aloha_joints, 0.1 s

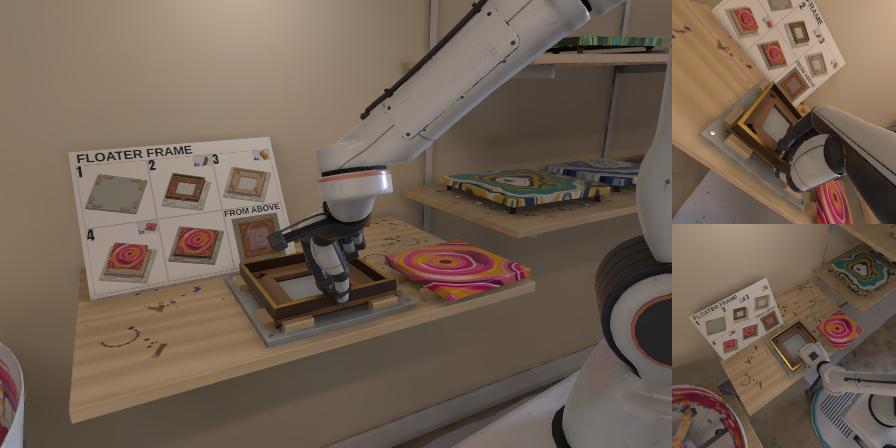R joints -33 -7 138 -79 49 72, 490 108 894, 6 -29 -96, 98 -14 11, 3, tips 22 56 175, 33 80 177, 9 81 177, -14 61 79, -31 60 72. Torso joints 431. Base. Camera -117 502 1240, 80 -52 -30, -55 -84 -2
[-0.573, -0.115, 2.409, -1.371, 0.860, 1.261, 0.02, 0.022, 0.056, 0.175, 0.033, 0.080, 0.177, 0.009, 0.081, 0.177, -0.014, 0.061, 0.079, -0.031, 0.060, 0.072, 0.431, 0.000, 0.000, 0.000]

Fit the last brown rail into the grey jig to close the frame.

[-0.573, -0.107, 2.416, -1.386, 0.852, 1.284, 0.00, 0.023, 0.070, 0.170, 0.032, 0.071, 0.174, 0.008, 0.074, 0.174, -0.014, 0.062, 0.079, -0.031, 0.059, 0.072, 0.431, 0.000, 0.000, 0.000]
